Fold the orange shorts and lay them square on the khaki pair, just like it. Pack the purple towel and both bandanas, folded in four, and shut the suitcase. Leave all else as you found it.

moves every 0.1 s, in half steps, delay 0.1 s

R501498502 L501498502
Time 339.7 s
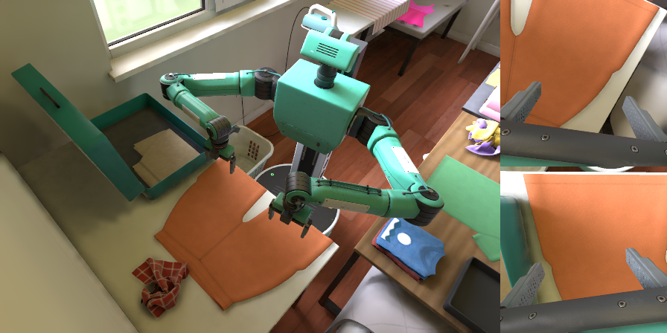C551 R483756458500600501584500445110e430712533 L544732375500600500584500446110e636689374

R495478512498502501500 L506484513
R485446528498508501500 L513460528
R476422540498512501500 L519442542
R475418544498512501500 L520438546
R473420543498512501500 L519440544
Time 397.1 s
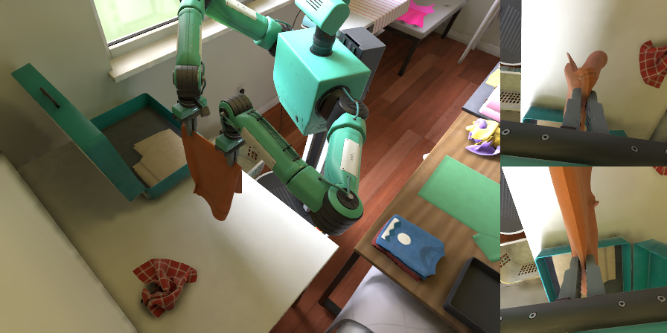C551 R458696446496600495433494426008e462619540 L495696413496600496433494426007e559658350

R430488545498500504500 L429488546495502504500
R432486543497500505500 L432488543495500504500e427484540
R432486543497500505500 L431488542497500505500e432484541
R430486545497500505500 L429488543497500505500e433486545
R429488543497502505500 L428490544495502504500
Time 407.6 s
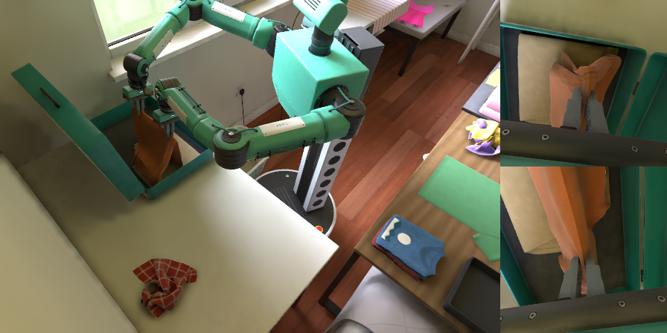C551 R396727504488598487432482429007e451648587 L431727470488598487432482429007e498669406

R474432469495500507500 L474434469495500507500e503460500
R476434471494500505500 L476434471492500506500e503464503
R477436472492500506500 L477436472492500506500e501468507
R478440474494500508500 L477438472492500506500e504468505
R481446474495500507500 L481446474494500505500e502474506
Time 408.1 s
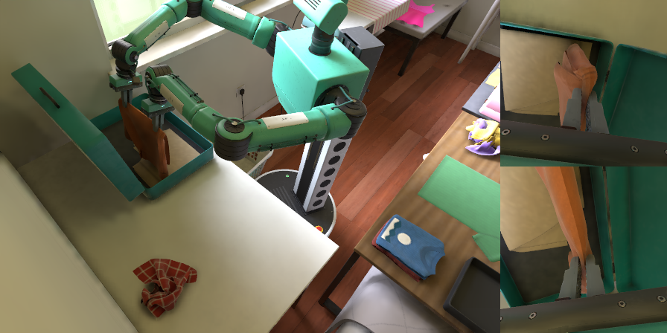C551 R389712497484597483433476430007e451642582 L425712463483597482433476430007e499659405

R482448476495500507500 L482450476495500507500e499474508
R481450477495500507500 L481452477495500507500
R481448477492500506500 L480450475492500506500
R481452477492500506500 L481452477492500506500
R481468477 L481470477
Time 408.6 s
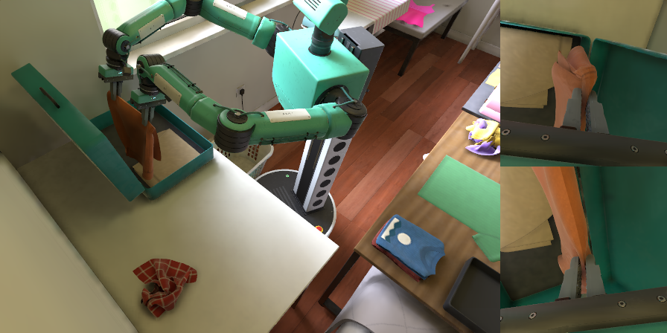C551 R383697490478595477435468431007e451639577 L418697456478595477434468432007e500652406

R481486474498500504500 L481488474498500504500
R480498473498500504500 L480498473498500504500
R480498473497500503500 L480498473497500503500
R480496475497500503500 L480498475497500503500
R481496477 L482496478497500503500
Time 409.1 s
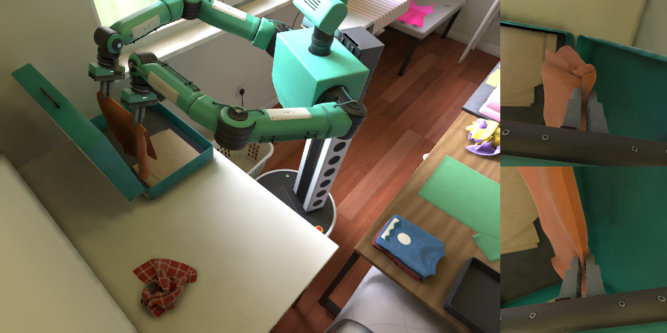C551 R377694483475593474436464432007e450640570 L412694449475593474435464433007e500651407

R490496485498500504500 L490496485
R499496493
hold
hold
hold
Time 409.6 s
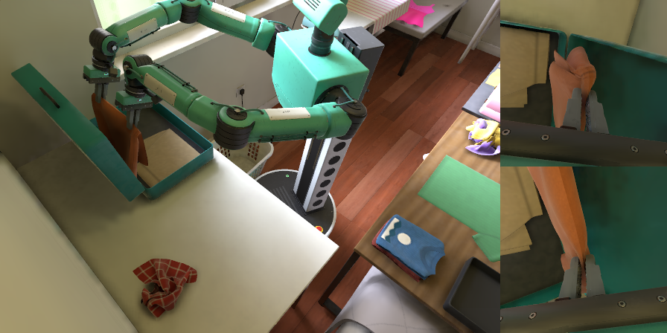C551 R374694480474593473436463433007e450641566 L409694446474593473436463433007e499651408

hold
hold
hold
hold
R490502485 L489502483
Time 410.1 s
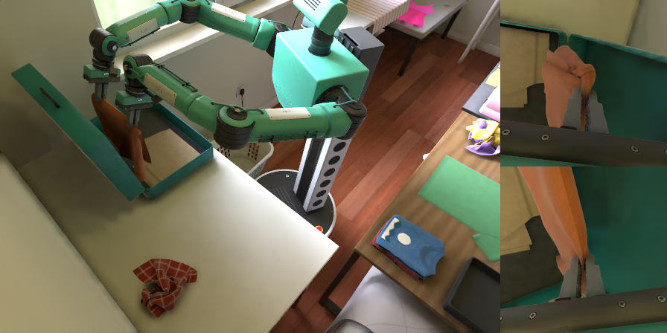C551 R374694480474593473436463433007e450641566 L409694446474593473436463433007e499651408

R479508471 L477510469500498503500
R483516473502502499500 L481518474501498502500
R494518487503502497500 L495520488503500497500
R503518500503500497500 L504518499e495510507
R508516506503500497500 L508516506503500497500e497510505
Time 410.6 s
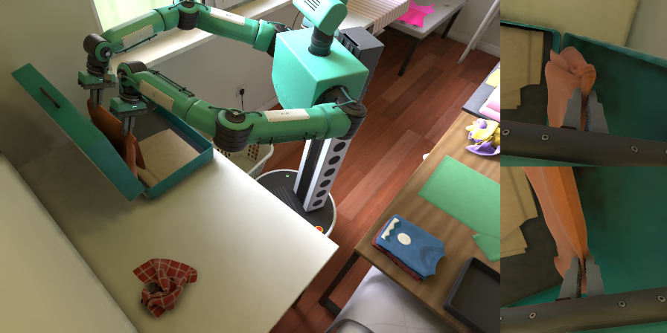C551 R370697476475593474435464433007e448644558 L405697442474593474436463432007e499654408

R518516516506500495500 L518514516506500495500e497512503
R529514525509500492500 L529514525509500492500e499516498
R535512533511500491500 L536514530510500490500e498512501
R537510535510500490500 L537512532510500490500
R535514533508500491500 L535514533509500492500
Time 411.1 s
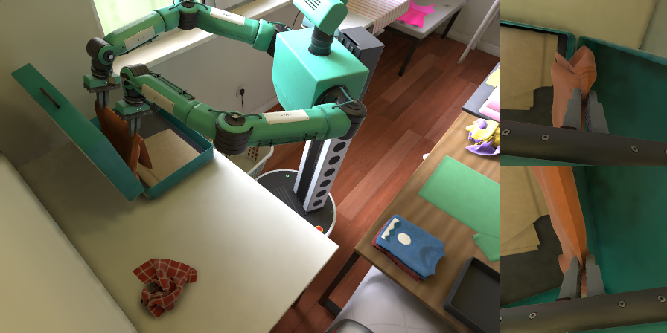C551 R374702481481596480433472431007e448644561 L410702447480596480434472430007e499656407

R532518533508500494500e500498516 L534518532508500494500
R533522530508500494500 L533522530508500494500
R531520529508500494500 L533522527508500494500
R528524524 L529524523
R524524519 L524524519
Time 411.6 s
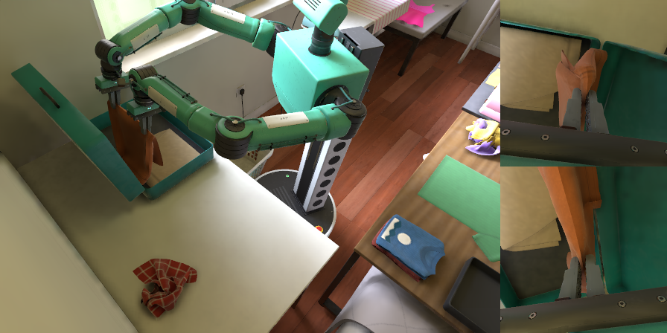C551 R382708489487598487432482429007e449643568 L418708455486598487433481429007e499659405

R521526519 L522526518
R520524517 L520526517
R515516511 L513514510
L507502502
hold
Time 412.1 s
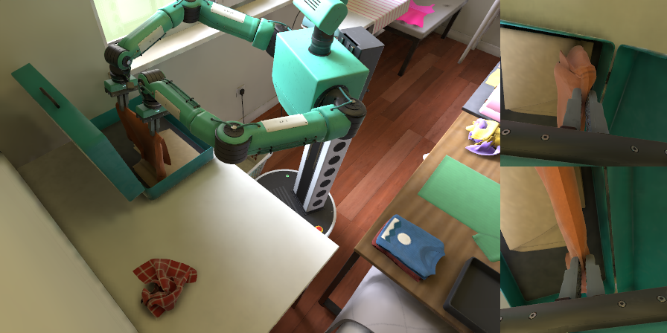C551 R387714494488598487432482429007e449645574 L422714460487598487432482429007e499663405

hold
hold
R503496500502500499500
hold
hold
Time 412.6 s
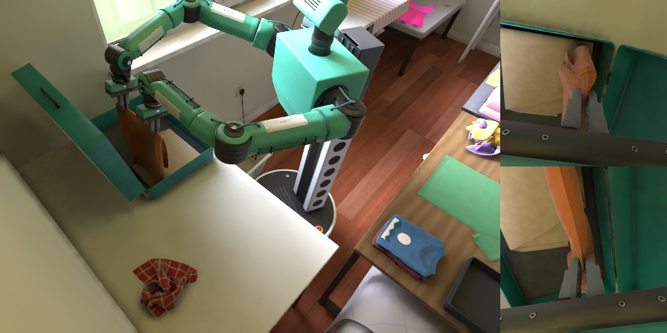C551 R387714494488598488432483429007e449645574 L422714460487598487432482429007e499663405

L504498499
hold
hold
hold
hold
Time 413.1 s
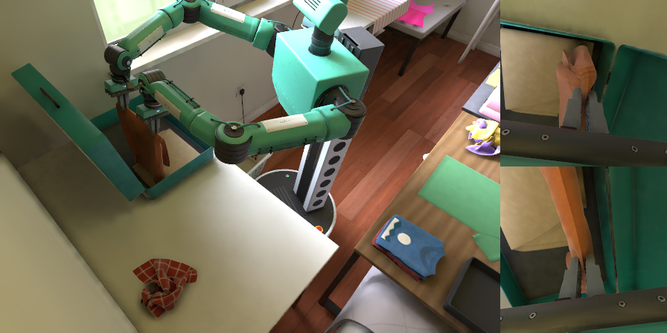C551 R387714494488599488432483429007e449645574 L422714460487598487432482429007e499663405

hold
hold
hold
hold
hold
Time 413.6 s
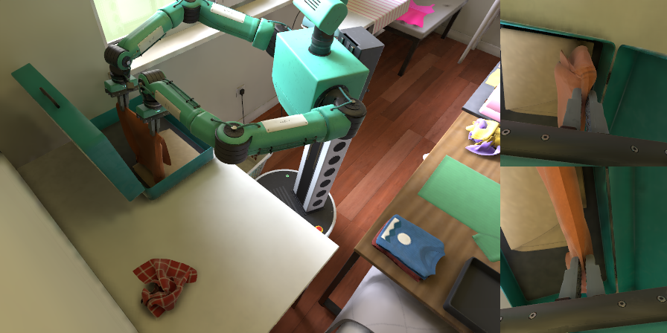C551 R387714494488599488432483429007e449645574 L422714460487598487432482429007e499663405

hold
hold
hold
hold
hold
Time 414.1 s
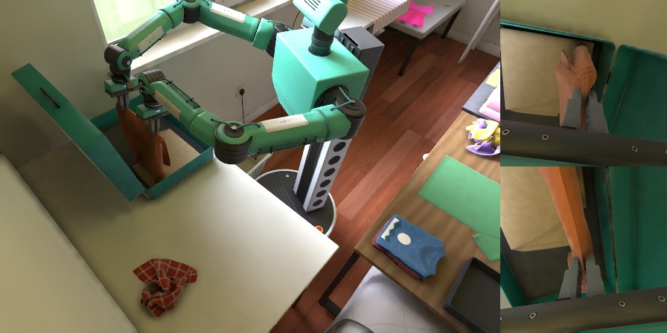C551 R387714494488599488432483429007e449645574 L422714460487598487432482429007e499663405

hold
hold
hold
hold
hold
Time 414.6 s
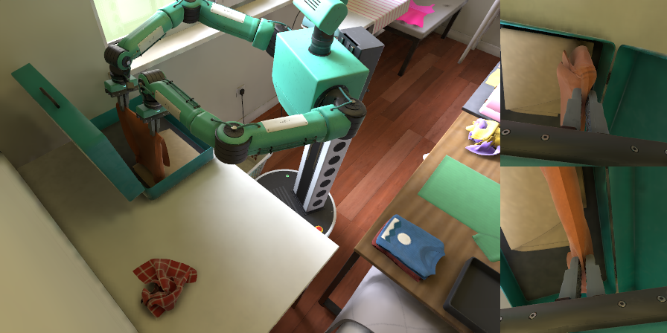C551 R387714494488599488432483429007e449645574 L422714460487598487432482429007e499663405

hold
hold
R487496482502500499500 L487496482502500496500
R471494465502500496500 L471494465503500495500
R462494451 L462496454503500495500
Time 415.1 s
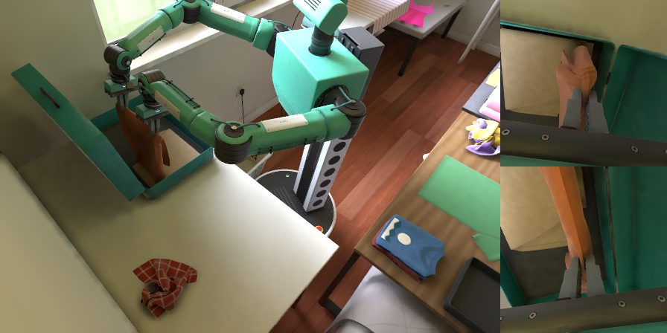C551 R386714493489599488432484429007e449645572 L421714459488598488432483429007e499663405

R463496455503500497500 L464500457505500496500
R480504473506500498500 L481506474505500496500
R496514493506500498500 L498516491505500496500e495508509
R504522502505500496500 L506520501505500496500
R507522505505500496500 L505520503505500496500
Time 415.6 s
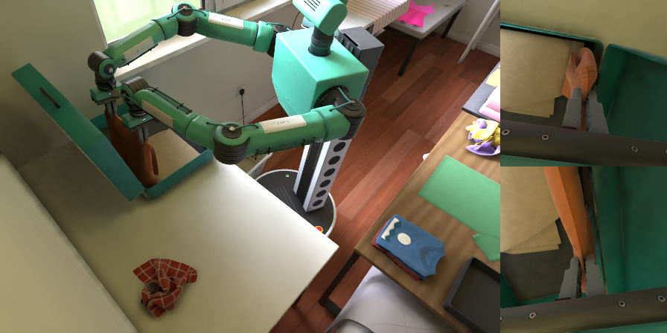C551 R378716484492599492431489428007e447650557 L414716451493599492432489428007e498665407

R517518514505500496500 L516518513505500496500
R527514527505500496500 L529514525505500496500
R535510536505500496500e502494534 L538512533
R539510538e500492534 L539512538503500497500
R538512536502500499500e502492537 L538514536
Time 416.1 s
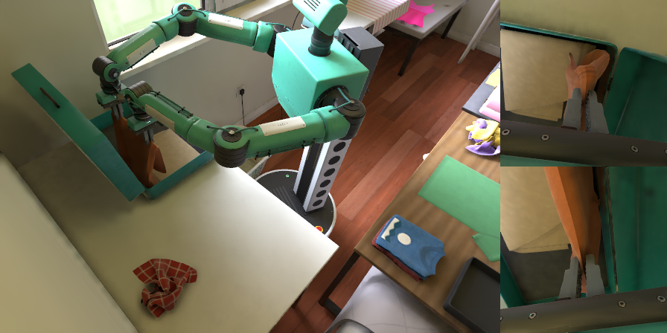C551 R383721489496600495431494428007e447651561 L418721455496600495431494428007e498668406

R538518536e502500540 L538516533
R537518535 L537518532
R538518536 L538518533
R539518535 L541518536
R541518536 L541518536
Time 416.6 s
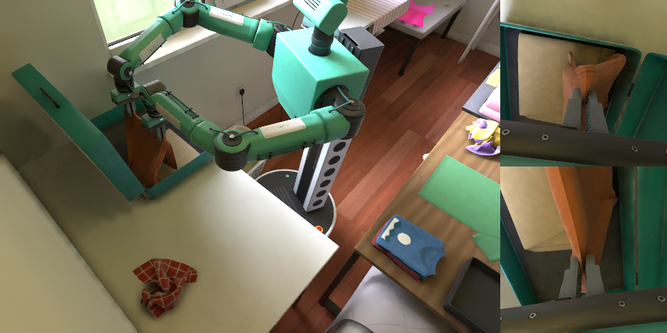C551 R392726499496600496431495428007e448649574 L427726465496600496431495428007e499671405

R540518539 L541518536
R538516536 L537518535
R526510522 L525510524
Le498496504
Re497500490
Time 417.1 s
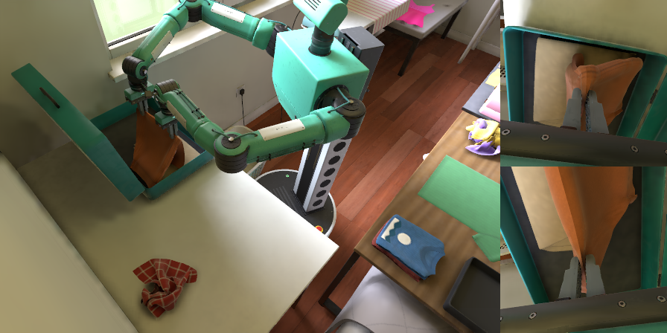C551 R400731507496600496431495428007e451649586 L435731474497600496431495428007e498675405

R500496497502500499500
R502494499 L503496497
hold
hold
hold
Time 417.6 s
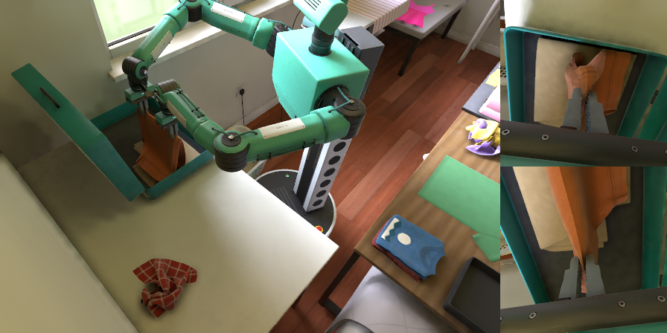C551 R400731508497600496431495428007e450649585 L436731474497600496431495428007e498673405

hold
hold
hold
hold
hold
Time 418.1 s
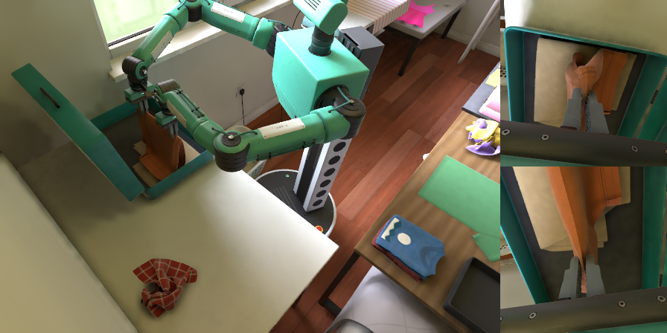C551 R400731508497600496431495428007e450649585 L436731474497600496431495428007e498673405

hold
hold
hold
hold
hold
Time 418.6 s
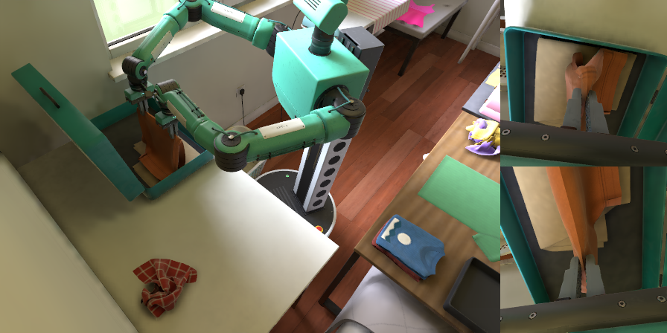C551 R400731508497600496431495428007e450649585 L436731474497600496431495428007e498673405

hold
hold
hold
hold
hold
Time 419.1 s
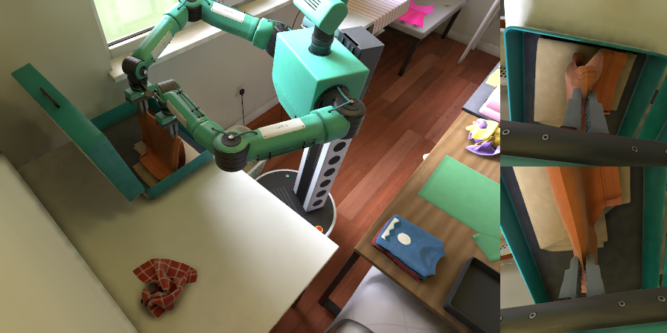C551 R400731508497600496431495428007e450649585 L436731474497600496431495428007e498673405

hold
hold
R496486493497500503500 L496486493497500503500
R489474486495500507500 L490474485494500505500
R486466483494500508500 L487466482494500508500
R486468480492500509500 L486468480494500508500
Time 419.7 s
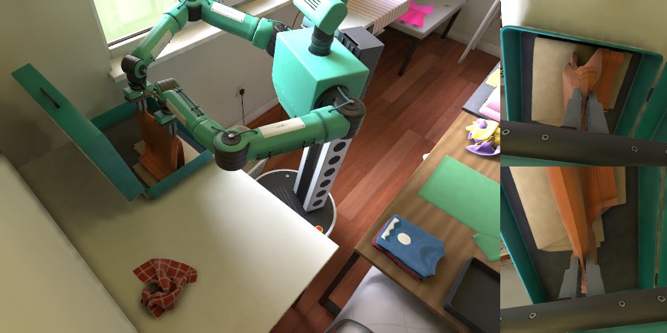C551 R399729506495600494431493428007e451648585 L434729473495600494431492428007e498671405

R480476475490500510500 L480476475491500508500
R474484469490500510500 L472484469488500510500
R471488465489500512500 L469490466487500513500
R471490465489500512500 L471492465489500512500
R473494468489500512500 L475494466489500512500
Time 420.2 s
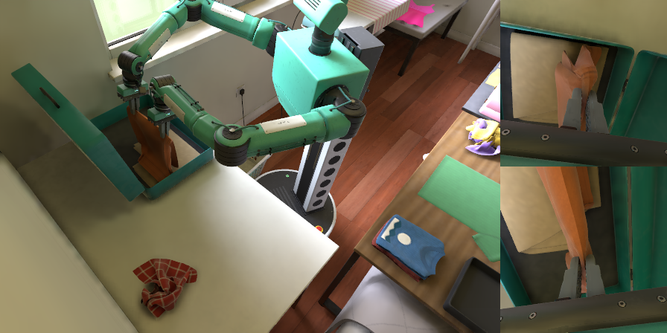C551 R392724499487598486432481429007e450648583 L428724466487598485432480429007e498667405

R477498472488500510500 L477498472489500512500
R478502474488500510500 L478504474489500512500
R481504477490500510500 L480506475489500509500
R490510485494500508500e494506484 L490512485494500505500
R499518493e496512493 L501518494
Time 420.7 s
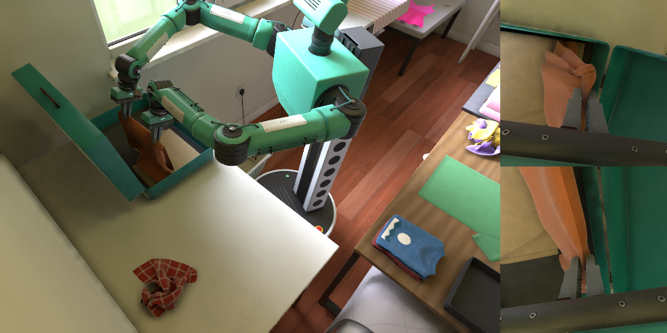C551 R385725492478595477435468431007e449651581 L421725458478595476435467432007e498666405

R504522499e496516495 L506522501500500503500
R507524505e496514495 L507524502
R514532514 L515532511
R522538521 L522538521
R518526516 L518526516
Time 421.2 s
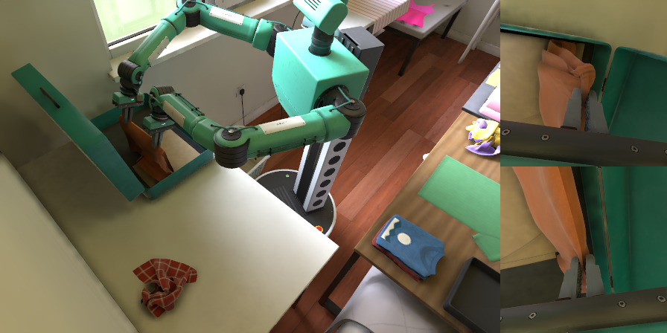C551 R386731493476594475435466432007e449653581 L421731459477594475435466432007e498669405

L509508505
R504496499
hold
hold
hold
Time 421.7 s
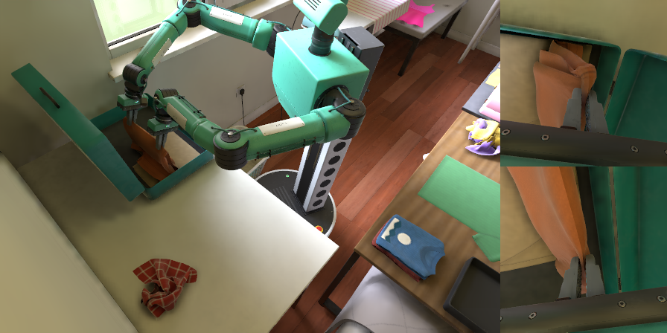C551 R388735495476594475435466432007e449654583 L423735461476594475435466432007e498671406

hold
hold
hold
R502470499505500496500 L502470499505500496500
R500444497508500494500 L502444499506500492500
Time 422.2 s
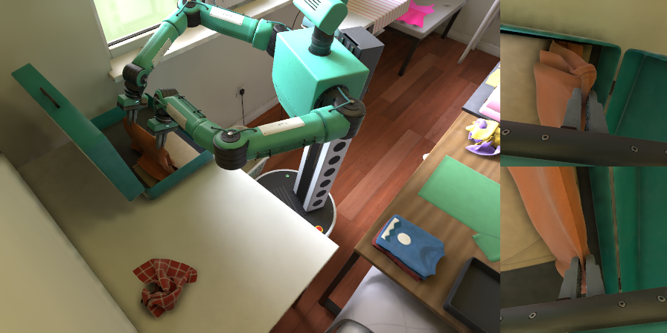C551 R388735495476594475435466432007e449654583 L423735461477594475435466432007e498671406

R501428494509500492500 L502430496510500490500e500470503
R501430494511500491500e499476467 L501432494511500491500e500470500
R495434491509500492500e497474461 L495434491509500492500
R491438486508500494500e497474459 L493438488508500494500
R493446488508500494500 L491446486508500494500
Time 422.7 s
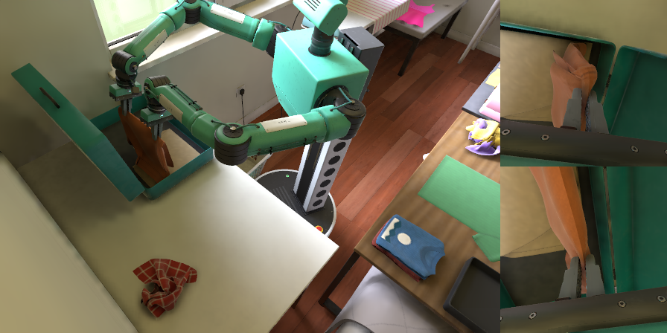C551 R387719494483597483433476430007e449647578 L422719460484597483433477430007e499664405

R487446485508500494500 L487448482506500495500
R478466474506500495500 L478466474503500495500
R469488463505500496500 L469488463503500495500
R461502457503500497500 L463502458505500496500
R463504458503500497500 L464506460503500497500
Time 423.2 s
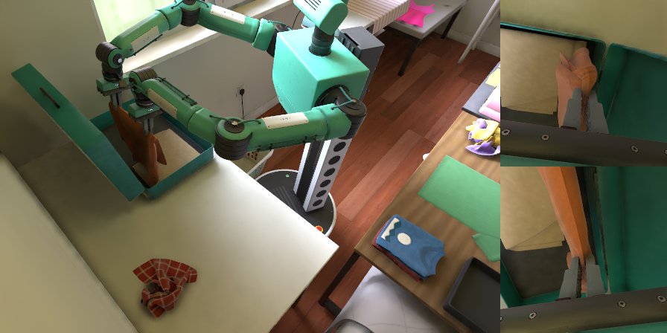C551 R381710488489599488432484429007e448645565 L417710454489599488432484429007e498661406

R480514473506500498500 L478516474503500497500
R498526491506500498500 L497526490505500496500
R504534502505500496500 L504534499505500496500
R507534505505500496500 L507534502505500496500
R517528514505500496500 L517528514505500496500e500514503
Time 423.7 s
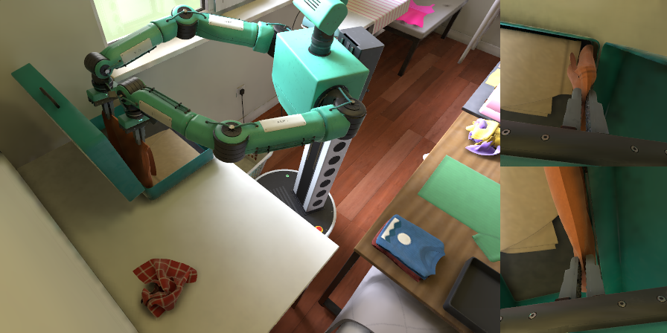C551 R376715482493599492432489428007e447651552 L412716449493599492431490428007e497665408

R531518529505500496500e499500527 L530518527
R538508539503500497500e498486538 L539508535503500497500e501510494
R540506539503500497500e500486541 L542506538503500497500
R542518538 L542518538503500497500
R539518538 L539518538
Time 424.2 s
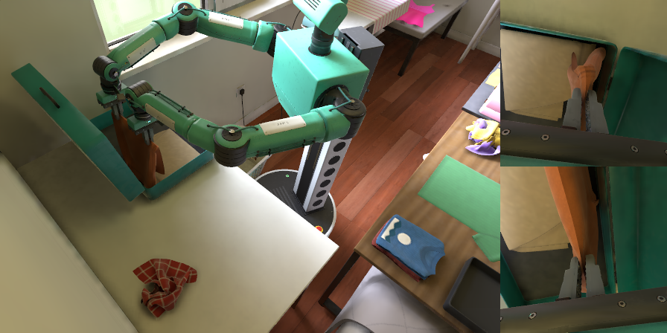C551 R383721489496600496431494427007e447650561 L418721456496600495431494428007e498668406

R539520541 L540520539
R539518538 L541518536
R528510524 L528510524
hold
hold
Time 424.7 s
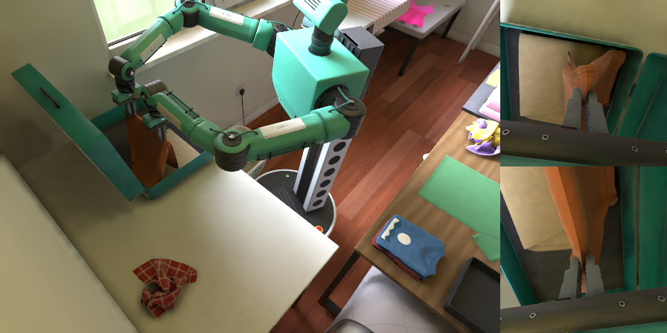C551 R392726499496600496431494427007e448649574 L427726465496600496431494428007e498672405

hold
R503496500
hold
hold
R490496485495500504500 L491496486494500505500
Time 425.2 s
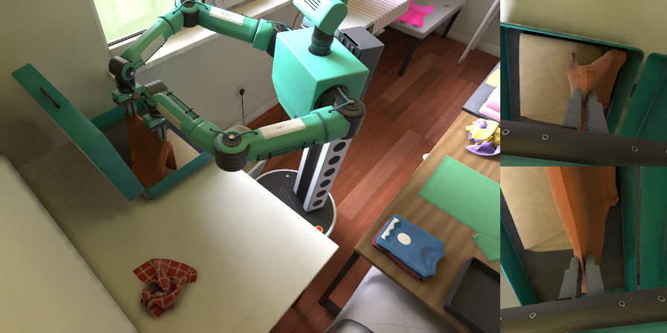C551 R392726499496600496431494427007e448649574 L427726465496600496431495428007e498672405

R477494472489500509500 L479496471490500510500
R472494466487500513500 L471494465487500513500
R472494466486500514500 L471496462487500513500e497484505
R472492463486500514500 L472494466487500513500
R475494466487500513500e497510484 L475496466487500513500
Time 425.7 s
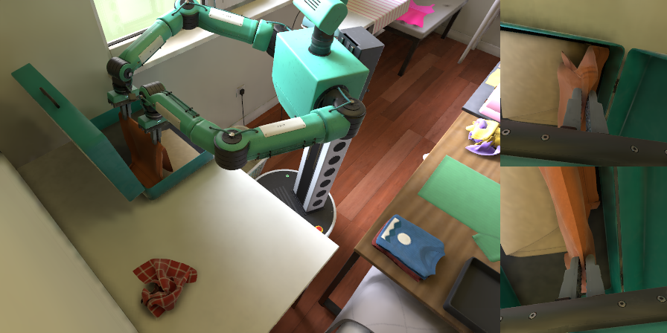C551 R386726492488599487432483428007e448651572 L421726459488599488432483429007e498669405

R485504479490500510500e495508488 L485506479490500510500
R496518493494500505500e497512497 L497518490492500506500
R503524500495500504500 L503524500495500504500
R505524503 L505526503497500503500
R518530516497500503500 L518530516
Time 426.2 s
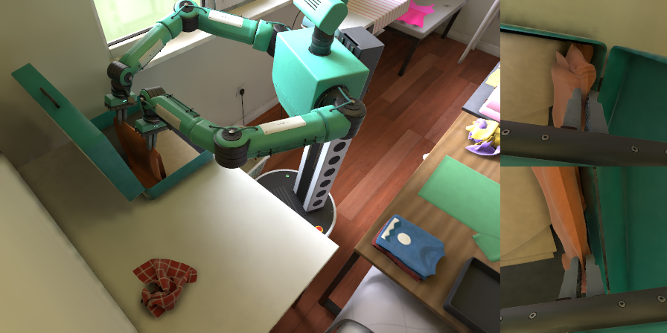C551 R382729488482596480434473430007e447653572 L417729454481596480434473430007e498668405

R533534530 L534532529
R540526539502500499500 L542528538
R540518539505500496500 L542520538503500497500
R541514536505500496500 L539514538506500495500
R541516536506502495500 L541514536506500495500
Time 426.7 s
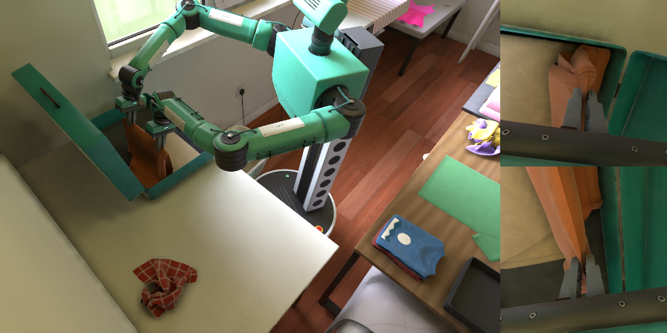C551 R389737496482596480434473430007e448655581 L424737462481596480433473431007e498673405

R540520539506502495500 L541520536506500495500
R540524539508502494500 L539524538508502494500
R540524539508500494500e505502519 L539524538508502494500
R539524538508500494500e505504519 L541526536506502492500
R539528538505502493500e505504519 L539528535505502493500
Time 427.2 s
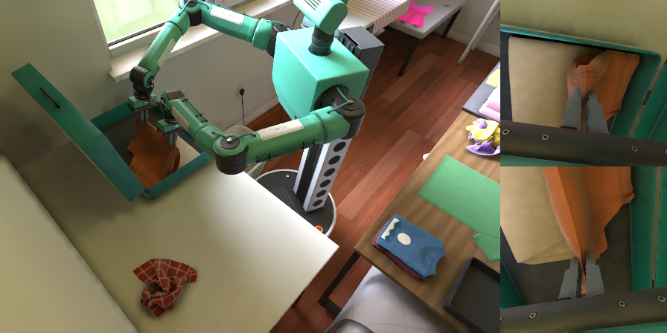C551 R399743506486598486432480429007e450655589 L434743472486598486432481430007e498678406

R539534538505502493500e504510517 L537532535506500495500
R539536538506502495500 L537536535506500495500
R539536538506502495500 L538536533506502495500e499524511
R535536533506500495500 L536536530506502495500
R534538529506500495500e501530514 L531538529506502495500
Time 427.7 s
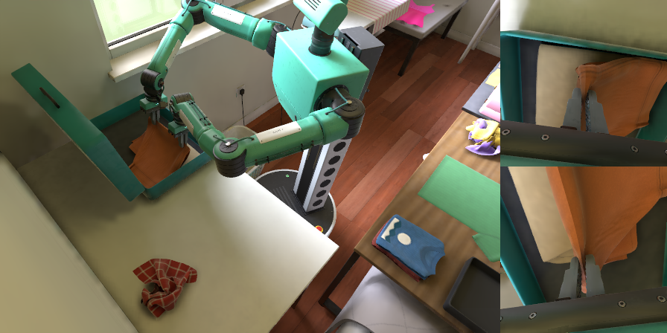C551 R408752516491599491430487430007e452656595 L443752481491599491430488430007e498684409

R530538527506502495500e503540519 L529540525505502493500
R527538527505502493500 L526538525503502495500
R525538524503502495500 L524536522505500496500
R524538519505502496500 L522538518505500496500
R521536516 L520536515505500496500
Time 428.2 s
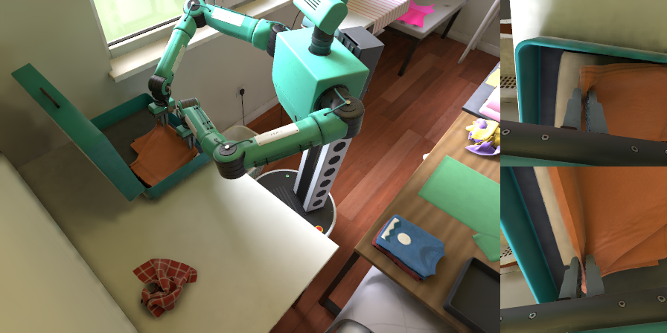C551 R415763523496600495429494430007e453663600 L449763488496600495429494430007e498692412

R517532514503500497500 L517534514
R512522511503500497500 L512520511502502499500
L507506505502502499500
L504498499
hold
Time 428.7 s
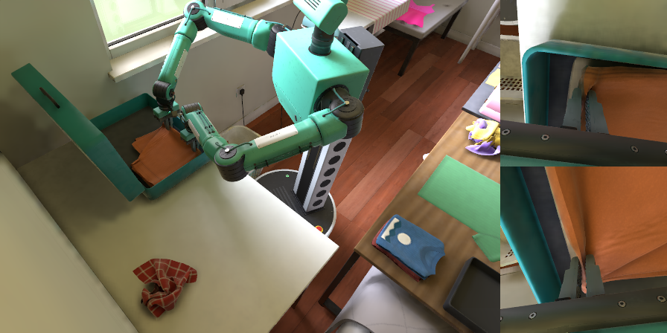C551 R418770526498600498428497430007e453666600 L452770492498600497428497431006e499697414

R504496499
hold
R503500500 L503500500
R503508500 L503508500500498500500
R504510502500500500504 L503510500500498503504
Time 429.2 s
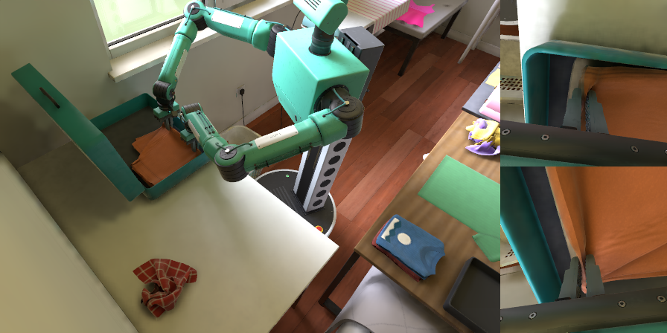C551 R418770526498600498428497430007e453666600 L452770491498600498428497430006e499697413

hold
L503498500500500500500
hold
hold
hold
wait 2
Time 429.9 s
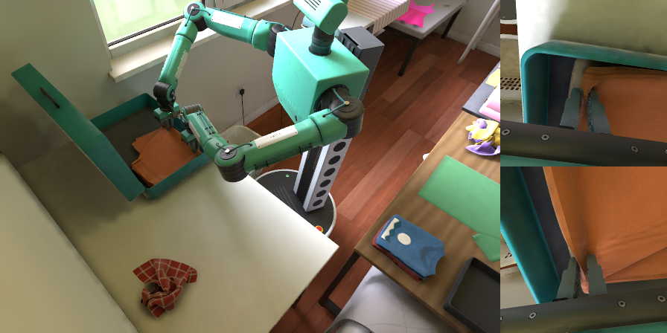C551 R419772527498600498428497430011e453667600 L453772492498600497429496430011e499698414

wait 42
R502498499500500500511 L503498500500500500511
hold
R504498499
L503498497
R503498500500500503511 L503498497501500502511
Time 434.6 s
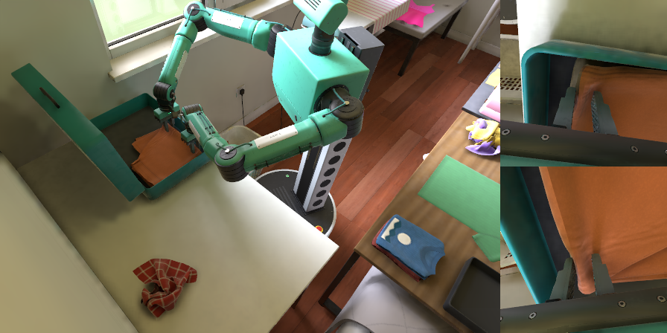C551 R419772527498600498428497430022e453667600 L453772492498600497429497430022e499698414

hold
R503496500500500500500 L503498500500500500500
hold
R503484500500500500504 L503486500500500500504
R506460501 L506462501e495476497
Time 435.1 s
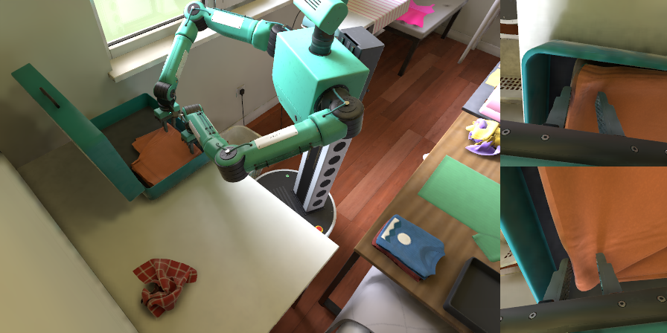C551 R419771527498600497428497430037e453667600 L453772492498600498429497430037e499698414

R506440501500500500505 L506440501500500500505
R507434502 L507434502
R502432493500500500508 L502432493500500500509
R492424478500498500500e500464490 L492424478
R485416463500498500509 L488416466500498500508
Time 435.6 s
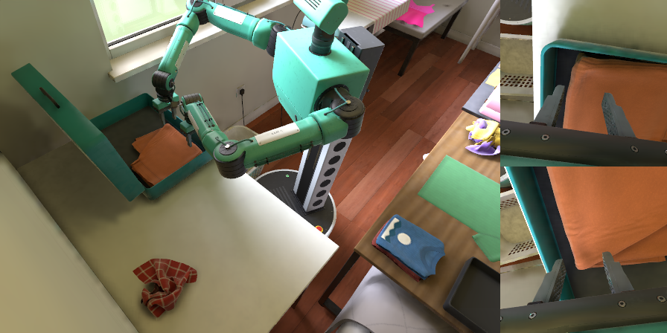C551 R419756526497600497429496430050e455661604 L453756491497600497429496430051e498690412

R484416459503498500500 L487416459
R484416459503498500509 L488416461500498500509e505454472
R485416460500496500500 L487416462500496500500e505448475
R485414460498496501509 L486416465500496500509
R485414460500498500500 L487416462
